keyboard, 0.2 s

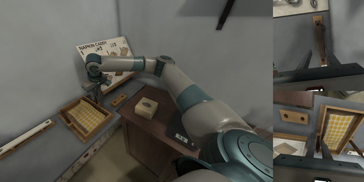R -261 417 469, -28 94 19, -58 0 -81, 24. L -688 449 65, -7 100 5, -81 -9 58, 60. Base. Camera 529, 0 62 79, 100 0 0

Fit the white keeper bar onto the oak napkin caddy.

R> d32 r25 s18 l1 z26 L> d30 r2 w35
